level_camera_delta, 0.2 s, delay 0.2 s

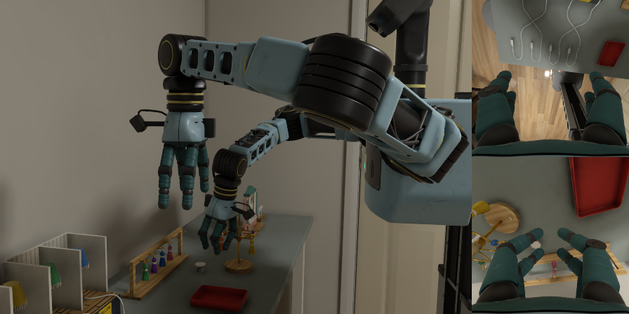R -47 385 1190, -16 98 11, -53 1 -85, 20, tips 19 -18 131, 19 18 131, -19 18 131, -19 -18 131. L -81 159 768, 0 100 0, 14 0 99, 112, tips 19 66 131, 19 -66 131, -19 -66 131, -19 66 131. Base. Camera 1290, 0 13 99, 100 -1 0

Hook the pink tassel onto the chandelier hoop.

R408526556499469502501t500500500i500500500m500501500r500499500 L500500500 B500500500
